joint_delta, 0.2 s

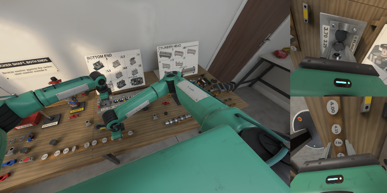R joints 74 10 -106 109 -111 78 14, 394 56 844, 0 1 -100, 100 -3 0, 45. L joints 81 25 -95 86 82 -81 -29, 629 83 919, 0 -1 -100, 100 -3 0, 45. Torso joints 690. Base. Camera 130 -25 1477, 62 -22 -76, -33 -94 0

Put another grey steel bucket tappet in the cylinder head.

L522508516516517473504500 B500500500
